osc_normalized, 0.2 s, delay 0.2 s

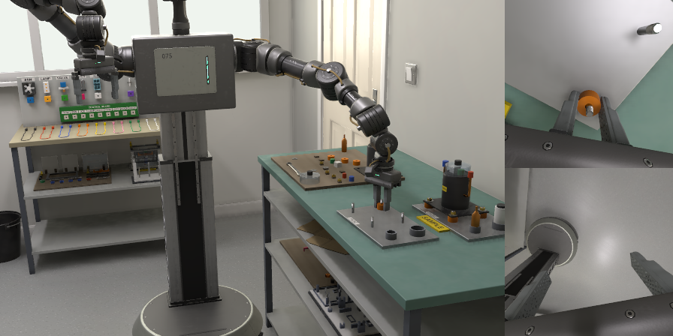R 390 -301 392, 0 0 -100, 50 -87 0, 110. L 596 549 22, 0 0 -100, -92 -40 0, 28. Base. Camera 2225 -220 666, -94 20 -28, 22 98 -3

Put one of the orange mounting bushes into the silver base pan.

[0.000, 0.000, 0.000, 0.000, 0.000, 0.000, -1.00, 0.000, 0.000, 0.000, 0.000, 0.000, 0.000, 0.28, 0.000, 0.000, 0.000]
